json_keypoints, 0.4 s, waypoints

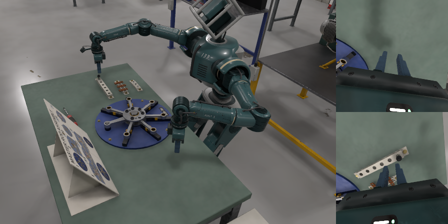R 602 -390 99, 1 0 -100, -8 -100 0, 20. L 406 429 140, 0 0 -100, 42 91 0, 28. Base. Camera 765 1191 955, -30 -74 -60, -94 34 4
{"right": {"points": [600.9, -390.0, 219.0, 603.7, -370.3, 99.0, 600.6, -410.1, 99.0]}, "left": {"points": [405.9, 429.1, 259.8, 415.7, 450.6, 139.8, 395.8, 407.4, 139.8]}, "base": [0.0, 0.0, 0.000]}

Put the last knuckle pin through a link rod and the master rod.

{"right": {"points": [606.1, -414.3, 206.9, 608.8, -394.7, 86.9, 605.3, -434.5, 87.0]}, "left": {"points": [405.8, 429.5, 259.7, 416.0, 450.7, 139.6, 395.7, 407.6, 139.7]}, "base": [0.1, -0.1, 0.001]}
